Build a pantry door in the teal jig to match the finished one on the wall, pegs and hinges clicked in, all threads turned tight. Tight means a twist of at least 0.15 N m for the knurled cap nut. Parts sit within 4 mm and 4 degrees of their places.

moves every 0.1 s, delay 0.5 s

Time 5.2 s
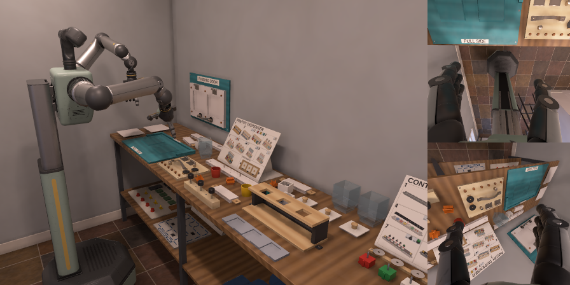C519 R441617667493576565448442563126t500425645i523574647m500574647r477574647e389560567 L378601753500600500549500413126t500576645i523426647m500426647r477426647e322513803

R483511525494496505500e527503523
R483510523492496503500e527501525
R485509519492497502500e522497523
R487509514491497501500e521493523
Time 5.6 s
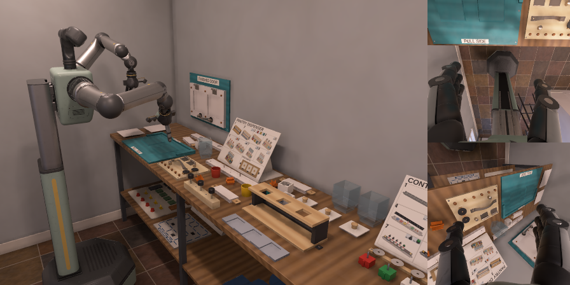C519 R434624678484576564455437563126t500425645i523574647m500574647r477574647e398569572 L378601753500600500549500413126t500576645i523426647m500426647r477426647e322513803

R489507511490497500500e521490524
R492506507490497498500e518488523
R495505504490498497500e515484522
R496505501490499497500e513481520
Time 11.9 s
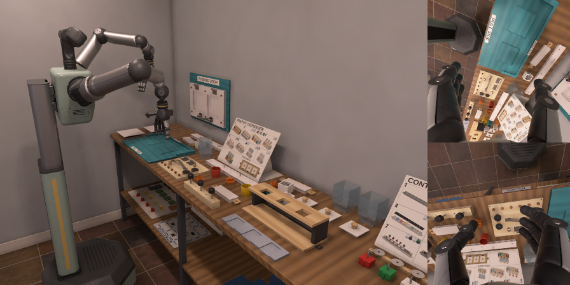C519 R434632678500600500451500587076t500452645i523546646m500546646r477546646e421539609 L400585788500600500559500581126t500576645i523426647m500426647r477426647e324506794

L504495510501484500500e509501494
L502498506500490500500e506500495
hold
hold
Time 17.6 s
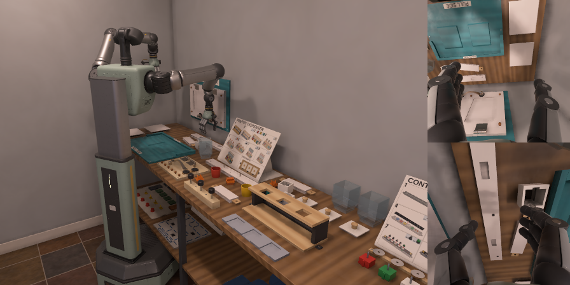C519 R494668820500600500417499444076t500452645i523546646m500546646r477546646e505557758 L391582877500600500460500591126t500576645i523426647m500426647r477426647e330506829

R494520506
R497523501
R499523499
R500523498
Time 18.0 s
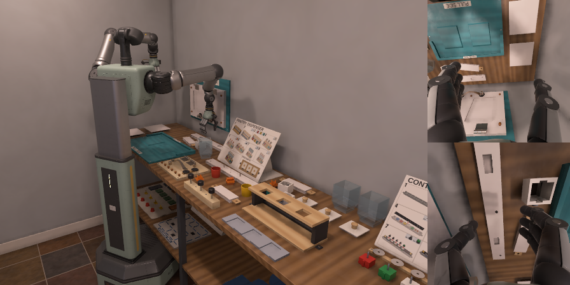C519 R494670826499600500417499445076t500452645i523546646m500546646r477546646e503558761 L391582877500600500460500591126t500576645i523426647m500426647r477426647e330506829

R500522500
R501518501
R503513502
R504511502
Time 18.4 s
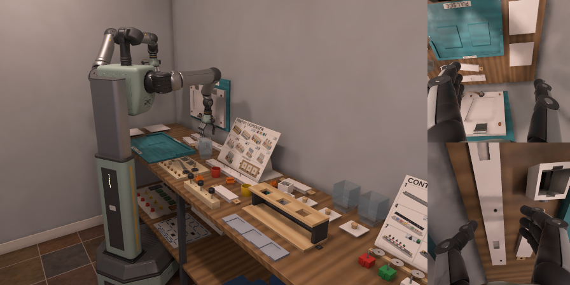C519 R492680829499600499416499445076t500452645i523546646m500546646r477546646e500566767 L391582877500600500460500591126t500576645i523426647m500426647r477426647e330506829

R503510502e496514503
R502510501
R501509499
R499505499
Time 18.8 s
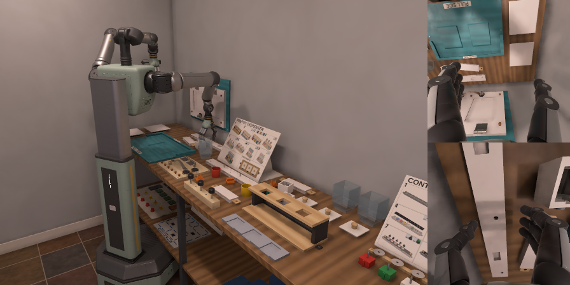C519 R493689829500600499416499445076t500452645i523546646m500546646r477546646e499571769 L391582877500600500460500591126t500576645i523426647m500426647r477426647e330506829

hold
hold
hold
hold
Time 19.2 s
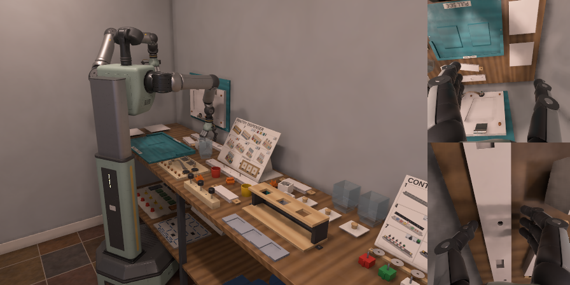C519 R494693830499600499416499445076t500452645i523546646m500546646r477546646e498575770 L391582877500600500460500591126t500576645i523426647m500426647r477426647e330506829

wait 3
Rt500503500i500496500m500496500r500496500
Rt500504500i500495500m500495500r500495500
Ri500495500m500495500r500495500
Rt500503500i500495500m500495500r500495500
Rt500504500i500495500m500495500r500495500
Rt500504500i500495500m500495500r500495500
Rt500504500i500495500m500495500r500495500
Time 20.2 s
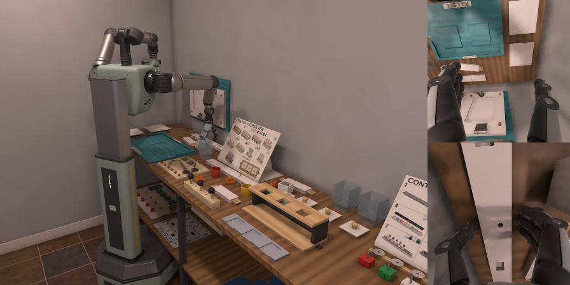C519 R494694830500600500416499445076t500452645i523545646m500545646r477545646e497576770 L391582877500600500460500591126t500576645i523426647m500426647r477426647e330506829

Rt500505500i500495500m500495500r500495500
Rt500505500i500495500m500495500r500495500
Rt500500499i500495500m500495500r500495500
Rt500499500i500495500m500495500r500495500
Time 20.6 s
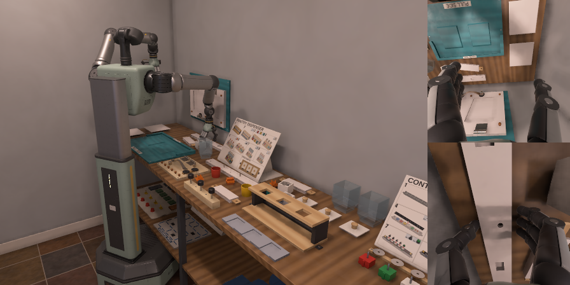C519 R494694830500600500416499445066t500456645i523539646m500539646r477539646e497576770 L391582877500600500460500591126t500576645i523426647m500426647r477426647e330506829

Ri500495500m500495500r500495500
Rt500499500i500495500m500495500r500495500
Rt500501500i500499500m500499500r500499500
Rt500520496i500492498m500492498r500492498
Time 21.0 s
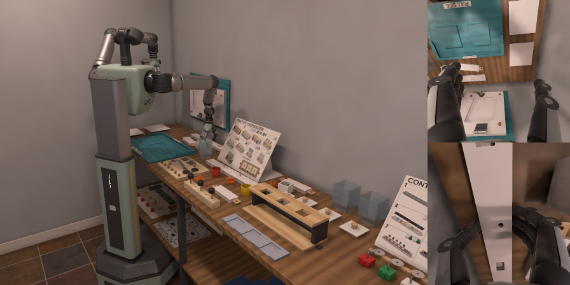C519 R494694830500600500416499445055t500460645i523533647m500533647r477533647e497576770 L391582877500600500460500591126t500576645i523426647m500426647r477426647e330506829

Rt500539487i500483495m500483495r500483495
Rt500551477i500475491m500475491r500475491
R499498499t500548478i500474491m500474491r500474491
R498494498t500548477i500472490m500472490r500472490
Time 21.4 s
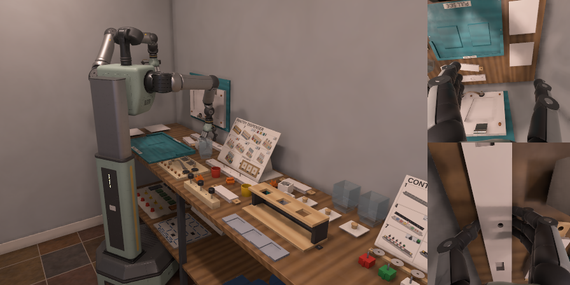C519 R494694830500600500416499445053t500458645i523529647m500529647r477529647e497576770 L391582877500600500460500591126t500576645i523426647m500426647r477426647e330506829

R496487497t500547478
R493481496
R491476494
R492470494
